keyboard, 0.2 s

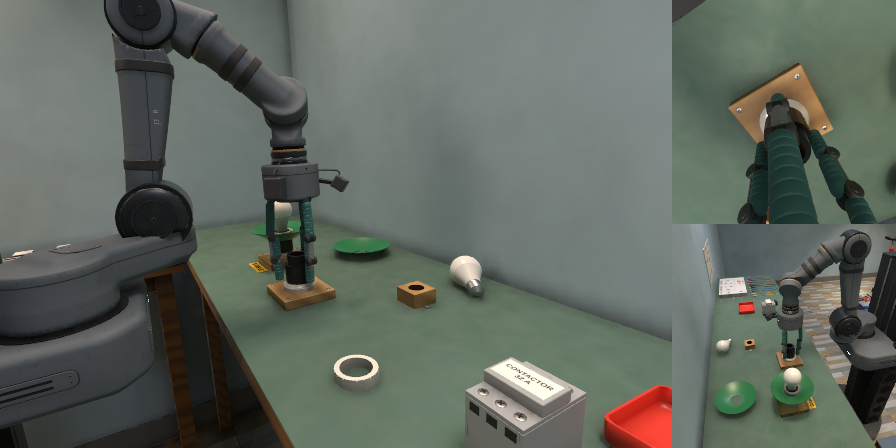R -83 229 674, 0 100 0, -66 0 75, 55. Camera 281, -1 21 98, 100 6 0

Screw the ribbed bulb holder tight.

> q24
